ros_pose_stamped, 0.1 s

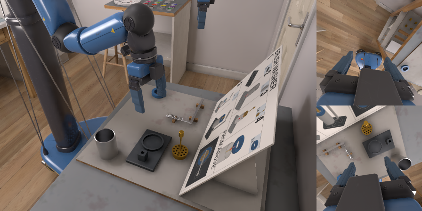R 483 -436 151, 13 -11 -99, -52 -85 2, 88. L 632 87 201, 0 0 -100, 0 -100 0, 94. Base. Camera 567 -976 567, -9 78 -62, 99 11 0
right_pose: {position: {x: 0.4832, y: -0.4361, z: 0.1513}, orientation: {x: 0.959, y: -0.271, z: 0.076, w: 0.034}}
right_gripper: {position: 0.0880}
left_pose: {position: {x: 0.6322, y: 0.0872, z: 0.2015}, orientation: {x: -1.000, y: 0.000, z: 0.000, w: 0.000}}
left_gripper: {position: 0.0940}
base: {forward: 0.0000, left: 0.0000, turn_left: 0.000}

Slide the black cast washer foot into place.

right_pose: {position: {x: 0.4859, y: -0.4524, z: 0.1260}, orientation: {x: 0.915, y: -0.399, z: 0.053, w: 0.024}}
left_pose: {position: {x: 0.6322, y: 0.0873, z: 0.2013}, orientation: {x: -1.000, y: 0.000, z: 0.000, w: 0.000}}
base: {forward: 0.0000, left: 0.0001, turn_left: 0.000}
